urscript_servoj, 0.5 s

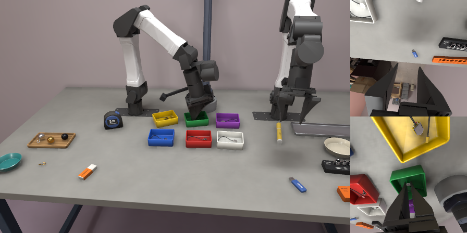R joints 74 -2 128 41 83 -26, 133 -46 828, -5 26 -96, -98 -19 0, 10. L joints 9 -13 110 55 89 -1, 341 253 954, 45 -9 -89, 18 98 -1, 50. Camera 1033 8 1361, -85 -12 -51, -12 99 -3
servoj([1.2895, -0.0406, 2.2288, 0.7130, 1.4537, -0.4585]) # right
rq_move(222) # right
servoj([0.1555, -0.2282, 1.9252, 0.9655, 1.5483, -0.0176]) # left
rq_move(86) # left

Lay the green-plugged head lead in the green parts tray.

servoj([1.2779, -0.0343, 2.2555, 0.6891, 1.4524, -0.4856]) # right
rq_move(171) # right
